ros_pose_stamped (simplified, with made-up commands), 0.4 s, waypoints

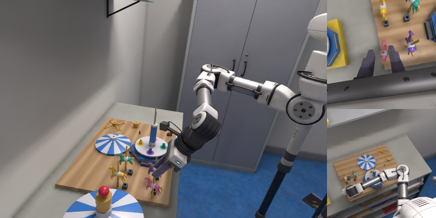R 707 173 149, 54 -1 -84, -1 -100 1, 29. Base. Camera 681 696 611, 6 -91 -42, -99 -12 12
pose: {position: {x: 0.7074, y: 0.1733, z: 0.1491}, orientation: {x: 0.960, y: -0.002, z: 0.280, w: 0.004}}
gripper: {position: 0.0295}
base: {forward: 0.0000, left: 0.0000, turn_left: 0.000}

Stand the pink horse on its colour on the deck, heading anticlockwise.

pose: {position: {x: 0.7155, y: 0.1723, z: 0.1291}, orientation: {x: 0.960, y: -0.002, z: 0.281, w: 0.007}}
base: {forward: 0.0003, left: 0.0007, turn_left: -0.001}
